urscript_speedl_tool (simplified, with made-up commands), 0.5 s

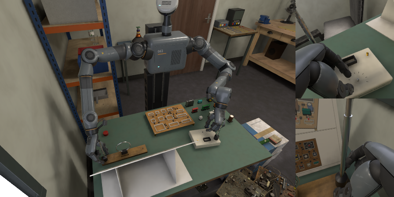R -239 763 446, 48 87 -12, -38 8 -92, 20, tips 17 21 123, 26 72 125, 6 44 75, -13 40 67. L 353 730 613, -41 91 4, -14 -11 98, 4, tips 17 -32 123, 25 -60 125, 6 -44 75, -13 -40 66. Base. Camera 797, -1 63 77, 100 1 0

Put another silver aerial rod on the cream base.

right: speedl(in_tool([-0.002, -0.001, 0.002, 0.01, -0.02, 0.00]), a=5)
right: rq_move(201)
right: set_thumb([0.000, 0.000, 0.000])
right: set_index([0.000, 0.000, 0.000])
right: set_middle([0.000, 0.000, 0.000])
right: set_ring([0.000, 0.000, 0.000])
left: speedl(in_tool([0.000, 0.000, 0.000, 0.00, 0.00, 0.00]), a=5)
left: rq_move(246)
left: set_thumb([0.000, 0.000, 0.000])
left: set_index([0.000, 0.000, 0.000])
left: set_middle([0.000, 0.000, 0.000])
left: set_ring([0.000, 0.000, 0.000])
set_base([0.000, 0.000, 0.000])
